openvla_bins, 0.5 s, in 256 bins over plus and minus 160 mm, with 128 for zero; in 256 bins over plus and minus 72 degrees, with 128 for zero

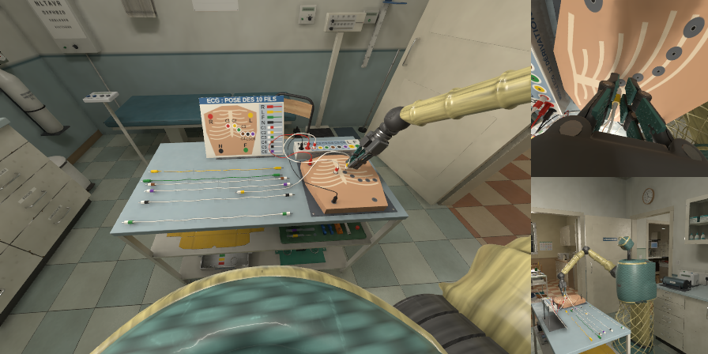R 398 -62 799, -38 65 66, 6 73 -68, 14. Base. Head -8 47. Camera 1455, 0 -68 -73

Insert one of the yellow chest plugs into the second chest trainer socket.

127 137 134 128 128 128 17 128 128 128 128 128
